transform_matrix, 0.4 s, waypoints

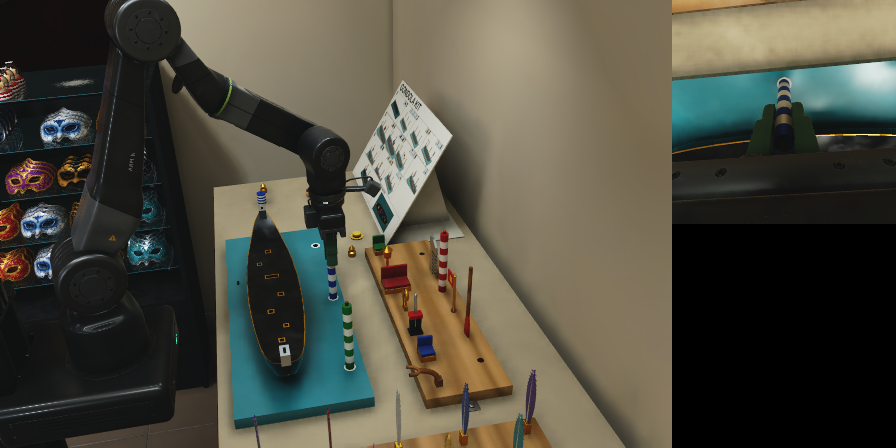R 498 54 121, 0 0 -100, -1 -100 0, 15. Base. Camera 353 -1007 805, 13 86 -50, 98 -18 -5
matrix: 1.000 -0.005 0.000 0.498 -0.005 -1.000 -0.001 0.054 0.000 0.001 -1.000 0.121; gripper: 0.015
base: 0.000 0.000 0.000

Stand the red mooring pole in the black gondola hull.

matrix: 1.000 -0.005 0.001 0.498 -0.005 -1.000 0.000 0.054 0.001 0.000 -1.000 0.121; gripper: 0.032
